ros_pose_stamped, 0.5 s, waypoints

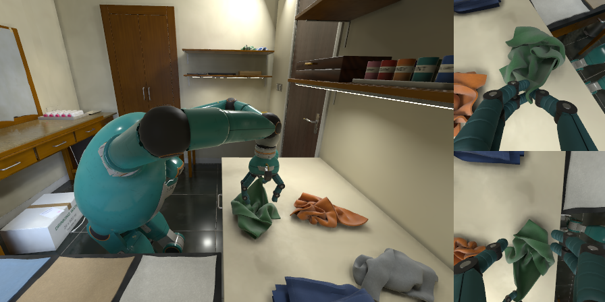R 504 -215 977, 0 0 -100, -99 -11 0, 69, tips 0 -44 145, 12 43 147, -12 42 147. L 536 19 917, -18 -53 -83, -94 35 -3, 0, tips 0 7 147, 12 -7 148, -12 -5 147. Base. Camera 432 -778 1347, -6 93 -36, 100 7 1
right_pose: {position: {x: 0.5037, y: -0.2146, z: 0.9773}, orientation: {x: 0.744, y: -0.668, z: -0.002, w: 0.001}}
right_gripper: {position: 0.0695}
right_thumb: {thumb_x: 0.0000, thumb_y: -0.0439, thumb_z: 0.1455}
right_index: {index_x: 0.0115, index_y: 0.0430, index_z: 0.1470}
right_middle: {middle_x: -0.0115, middle_y: 0.0424, middle_z: 0.1470}
left_pose: {position: {x: 0.5362, y: 0.0194, z: 0.9167}, orientation: {x: 0.541, y: -0.789, z: 0.177, w: 0.232}}
left_gripper: {position: 0.0000}
left_thumb: {thumb_x: 0.0000, thumb_y: 0.0075, thumb_z: 0.1469}
left_index: {index_x: 0.0115, index_y: -0.0071, index_z: 0.1479}
left_middle: {middle_x: -0.0115, middle_y: -0.0051, middle_z: 0.1474}
base: {forward: 0.0000, left: 0.0000, turn_left: 0.000}

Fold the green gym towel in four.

right_pose: {position: {x: 0.5036, y: -0.2143, z: 0.9775}, orientation: {x: 0.744, y: -0.668, z: -0.002, w: 0.001}}
right_gripper: {position: 0.0700}
right_thumb: {thumb_x: 0.0000, thumb_y: -0.0442, thumb_z: 0.1455}
right_index: {index_x: 0.0115, index_y: 0.0434, index_z: 0.1470}
right_middle: {middle_x: -0.0115, middle_y: 0.0428, middle_z: 0.1470}
left_pose: {position: {x: 0.5343, y: 0.0527, z: 0.9545}, orientation: {x: 0.561, y: -0.781, z: 0.180, w: 0.207}}
left_thumb: {thumb_x: 0.0000, thumb_y: -0.0105, thumb_z: 0.1377}
left_index: {index_x: 0.0115, index_y: 0.0073, index_z: 0.1416}
left_middle: {middle_x: -0.0115, middle_y: 0.0074, middle_z: 0.1412}
base: {forward: 0.0002, left: 0.0000, turn_left: 0.000}
